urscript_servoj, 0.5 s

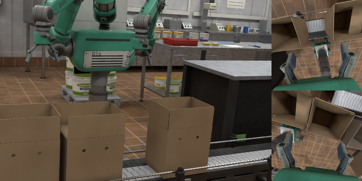R joints 153 -11 -43 104 29 -65 -50, 425 -473 599, 0 0 -100, 0 -100 0, 116. L joints 147 -8 39 84 -16 -66 44, 474 3 587, 0 0 -100, 0 -100 0, 116. Torso joints 222. Camera 2077 -924 887, -84 49 -23, 48 87 7
servoj([2.6720, -0.1941, -0.7442, 1.8135, 0.4996, -1.1350, -0.8673]) # right
rq_move(0) # right
servoj([2.5731, -0.1315, 0.6861, 1.4686, -0.2836, -1.1583, 0.7698]) # left
rq_move(0) # left
set_torso([0.222])

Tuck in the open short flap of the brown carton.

servoj([2.6711, -0.1939, -0.7436, 1.8119, 0.4995, -1.1371, -0.8661]) # right
servoj([2.5122, -0.1413, 0.6812, 1.4702, -0.2806, -1.0729, 0.7599]) # left
rq_move(88) # left
